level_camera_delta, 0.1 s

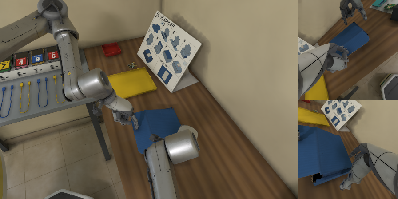R 107 677 383, -8 100 5, 47 -1 88, 68, tips 9 -7 133, 16 106 136, 7 47 81, -11 44 72. L -123 655 463, -27 96 -7, -93 -27 -24, 0, tips 27 -85 101, 31 -119 131, 5 -44 70, -11 -41 63. Base. Camera 795, 0 74 68, 100 1 0

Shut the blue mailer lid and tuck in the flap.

R511499475502518504506t499498500i500507499m500500500r500499500 L500500500t500500500i500500500m500500499r500500500 B500500500
